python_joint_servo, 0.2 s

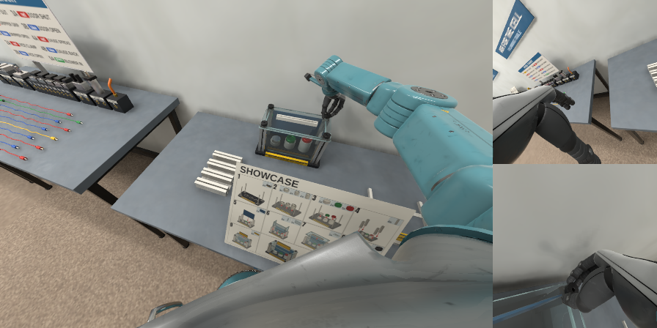R joints 82 45 -78 46 45 -84 91, 580 -563 965, 0 1 -100, 5 -100 -1, 18, tips 14 28 124, 23 59 125, 6 63 125. L joints 67 70 -18 118 77 -105 34, 423 378 1212, 0 0 -100, -100 0 0, 96, tips 15 12 123, 21 -106 124, 4 -106 125. Torso joints 342. Base. Head -20 52. Camera 127 -25 1391, 58 -21 -79, -34 -94 0
right.servo_j([1.429, 0.791, -1.366, 0.806, 0.787, -1.464, 1.590])
right.gripper.move(0.018)
right.move_thumb(0.014, 0.028, 0.124)
right.move_index(0.023, 0.059, 0.125)
right.move_middle(0.006, 0.063, 0.125)
left.servo_j([1.168, 1.220, -0.314, 2.067, 1.346, -1.834, 0.594])
left.gripper.move(0.096)
left.move_thumb(0.015, 0.012, 0.123)
left.move_index(0.021, -0.106, 0.124)
left.move_middle(0.004, -0.106, 0.125)
torso.move(0.342)
base.move(0.000, 0.000, 0.000)
head.move(-0.347, 0.906)

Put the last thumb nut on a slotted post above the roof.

right.servo_j([1.451, 0.683, -1.356, 0.613, 0.768, -1.519, 1.663])
right.gripper.move(0.003)
right.move_thumb(0.016, 0.054, 0.115)
right.move_index(0.022, 0.049, 0.121)
right.move_middle(0.006, 0.051, 0.120)
left.servo_j([1.170, 1.219, -0.314, 2.068, 1.348, -1.836, 0.597])
